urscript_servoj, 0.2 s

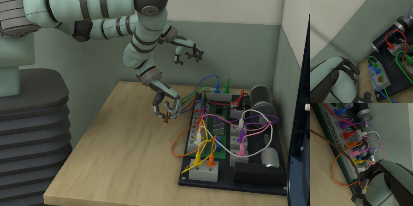R joints 97 46 -122 115 90 -101 148, 414 -258 935, -22 -39 -89, 88 -48 -1, 2, tips 15 28 91, 16 48 92, 5 37 53. L joints 52 19 -35 77 42 -74 53, 625 50 983, 17 -8 -98, -95 25 -19, 29, tips 13 -11 91, 13 -68 91, 5 -36 62. Torso joints 330. Base. Camera -18 -1310 1484, 32 86 -40, 94 -35 1
servoj([1.6858, 0.8047, -2.1288, 1.9995, 1.5637, -1.7571, 2.5891]) # right
rq_move(248) # right
set_thumb([0.015, 0.028, 0.091]) # right
set_index([0.016, 0.048, 0.092]) # right
set_middle([0.005, 0.037, 0.053]) # right
servoj([0.9103, 0.3296, -0.6077, 1.3397, 0.7358, -1.2876, 0.9175]) # left
rq_move(164) # left
set_thumb([0.013, -0.011, 0.091]) # left
set_index([0.013, -0.068, 0.091]) # left
set_middle([0.005, -0.036, 0.062]) # left
set_torso([0.330])
set_base([0.000, 0.000, 0.0000])

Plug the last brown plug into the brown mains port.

servoj([1.7286, 0.8815, -2.0650, 2.0728, 1.5202, -1.6949, 2.6036]) # right
rq_move(254) # right
set_thumb([0.017, 0.048, 0.079]) # right
set_index([0.019, 0.029, 0.079]) # right
rq_move(163) # left
set_thumb([0.013, -0.010, 0.091]) # left
set_middle([0.005, -0.037, 0.062]) # left
set_base([0.000, 0.000, -0.0002])
